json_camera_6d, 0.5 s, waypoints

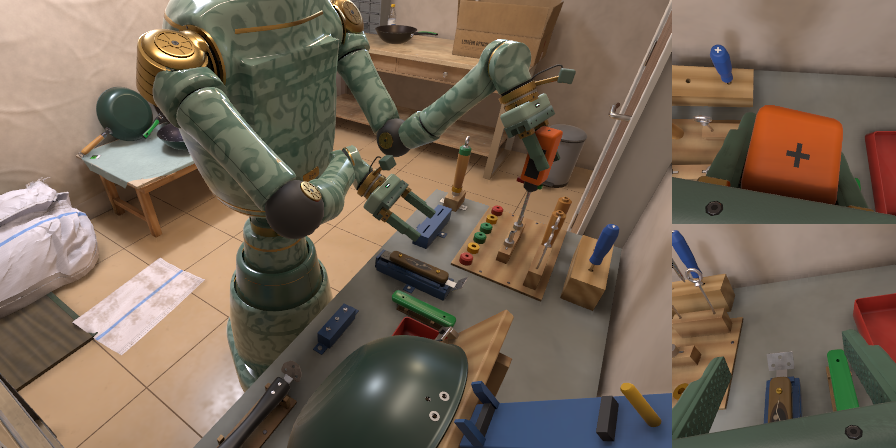R 185 -2 842, 78 61 -12, -49 49 -72, 90. L 418 -127 771, 45 89 8, -72 41 -56, 42. Base. Camera 700, 0 -80 -60
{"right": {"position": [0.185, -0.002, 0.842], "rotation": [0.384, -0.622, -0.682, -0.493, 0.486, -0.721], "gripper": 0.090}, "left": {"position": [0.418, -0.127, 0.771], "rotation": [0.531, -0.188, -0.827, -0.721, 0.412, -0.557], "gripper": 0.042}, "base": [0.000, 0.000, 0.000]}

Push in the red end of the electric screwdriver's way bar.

{"right": {"position": [0.207, 0.020, 0.886], "rotation": [0.215, -0.701, -0.680, -0.572, 0.474, -0.669], "gripper": 0.090}, "left": {"position": [0.313, -0.073, 0.782], "rotation": [0.462, -0.151, -0.874, -0.801, 0.352, -0.484], "gripper": 0.032}, "base": [0.001, 0.000, 0.000]}
